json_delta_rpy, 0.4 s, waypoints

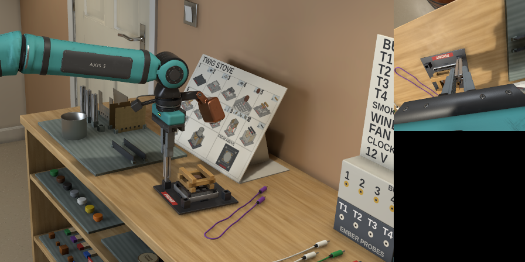R 538 -285 120, 0 -1 -100, 43 90 -1, 16. Base. Camera -669 -1296 795, 74 56 -36, 62 -79 4

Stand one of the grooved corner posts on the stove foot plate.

{"arm": {"position": {"x": -0.6, "y": -0.2, "z": -11.3}, "rotation": {"roll": 0.0, "pitch": 0.0, "yaw": 0.4}, "grip": 0.06}, "base": {"forward": 0.2, "left": 0.0, "turn_left": 0.0}}
